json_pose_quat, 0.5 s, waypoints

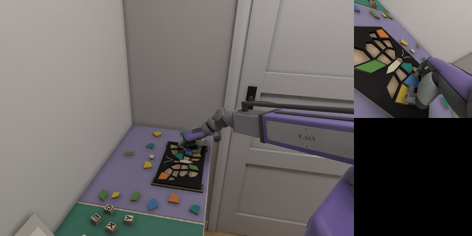R 693 -12 18, 11 5 -99, 72 68 12, 6, tips 17 29 104, 18 67 105, 7 33 70, -8 28 64, -17 31 57. Base. Camera 93 599 650, 66 -59 -47, -65 -76 2
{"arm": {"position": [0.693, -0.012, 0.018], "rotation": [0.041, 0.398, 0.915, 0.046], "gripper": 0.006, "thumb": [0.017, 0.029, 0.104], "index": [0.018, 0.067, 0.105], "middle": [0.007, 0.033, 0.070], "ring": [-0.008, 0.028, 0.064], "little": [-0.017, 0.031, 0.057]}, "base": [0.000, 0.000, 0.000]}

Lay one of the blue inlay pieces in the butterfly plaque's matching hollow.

{"arm": {"position": [0.693, -0.011, 0.015], "rotation": [0.016, 0.398, 0.916, 0.035], "gripper": 0.000, "thumb": [0.018, 0.034, 0.102], "index": [0.019, 0.061, 0.102], "ring": [-0.008, 0.029, 0.063], "little": [-0.016, 0.031, 0.058]}, "base": [-0.001, 0.000, 0.000]}
